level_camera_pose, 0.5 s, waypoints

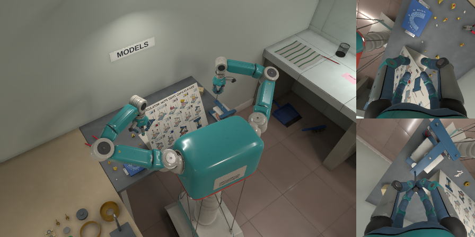R 273 1283 1307, 3 100 -4, -85 0 -52, 9, tips 0 -10 123, 11 0 124, 0 12 123, -12 0 123. L -180 1244 959, 0 100 0, -94 0 -33, 34, tips 0 23 123, 24 0 123, 0 -24 123, -23 0 124. Base. Camera 1474, 1 77 64, 100 -2 0
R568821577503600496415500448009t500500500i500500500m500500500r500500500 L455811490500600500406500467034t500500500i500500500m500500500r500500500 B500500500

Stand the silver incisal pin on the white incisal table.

R568827577503600496415500448000t500508496i487500493m500488494r510500495 Lt500499500
